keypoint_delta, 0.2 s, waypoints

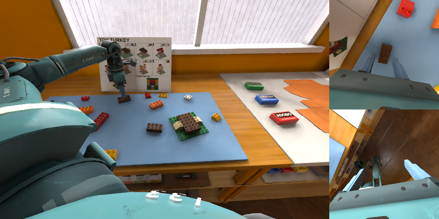R 454 117 -20, 0 100 0, 79 0 -61, 110. L -217 357 541, 0 100 0, 42 0 -91, 48. Base. Head 38 41. Camera 418, 0 66 75, 100 0 0

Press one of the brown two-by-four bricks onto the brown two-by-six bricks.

R500500500 L500505499 B500500500 E500500
